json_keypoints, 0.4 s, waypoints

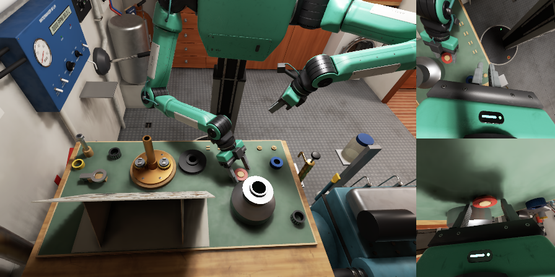R 497 60 935, 39 51 -77, -79 61 0, 70. L 339 146 1143, -20 -38 -90, -89 46 1, 14. Base. Camera 980 -78 1685, -65 0 -76, -7 100 6
{"right": {"points": [449.8, -1.6, 1026.5, 532.5, 32.3, 934.6, 460.9, 87.1, 934.6]}, "left": {"points": [363.8, 191.5, 1251.6, 324.2, 154.2, 1143.3, 354.2, 138.6, 1142.9]}, "base": [0.0, 0.0, 0.000]}

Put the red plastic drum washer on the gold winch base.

{"right": {"points": [449.7, -2.1, 1024.4, 523.6, 38.5, 932.5, 469.5, 79.9, 932.5]}, "left": {"points": [363.6, 191.3, 1251.6, 324.1, 154.0, 1143.3, 354.1, 138.4, 1143.0]}}
